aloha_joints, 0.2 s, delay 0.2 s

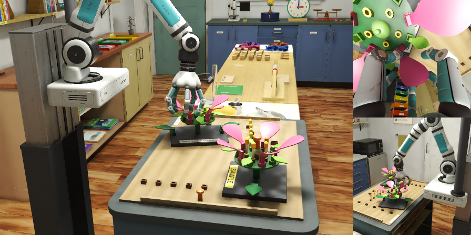R joints -10 16 128 -14 42 129, 444 27 151, -6 -17 -98, -31 -93 18, 75, tips 0 -46 147, 43 -14 147, 27 37 146, -27 37 147, -43 -15 147. Torso joints 786. Base. Camera 770 -1396 634, -23 92 -33, 97 23 -3
[-0.172, 0.275, 2.235, -0.236, 0.735, 2.251, 0.48, 0.000, -0.046, 0.147, 0.043, -0.014, 0.147, 0.027, 0.037, 0.146, -0.027, 0.037, 0.147, -0.043, -0.015, 0.147, 0.786, 0.000, 0.000, 0.000]

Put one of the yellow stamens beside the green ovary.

[-0.118, 0.155, 2.242, -0.214, 0.834, 2.178, 0.32, 0.000, -0.031, 0.146, 0.029, -0.009, 0.146, 0.019, 0.026, 0.146, -0.019, 0.025, 0.147, -0.030, -0.009, 0.146, 0.786, 0.000, 0.000, 0.000]
